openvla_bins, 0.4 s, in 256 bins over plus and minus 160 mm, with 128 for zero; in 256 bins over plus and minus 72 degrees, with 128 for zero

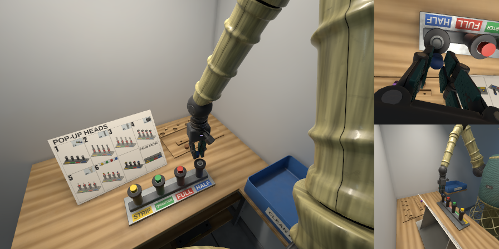R 43 115 703, 0 78 63, -96 17 -21, 22. Base. Camera 711, 0 -78 -63

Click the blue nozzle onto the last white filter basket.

137 139 117 128 128 128 28 128 128 128
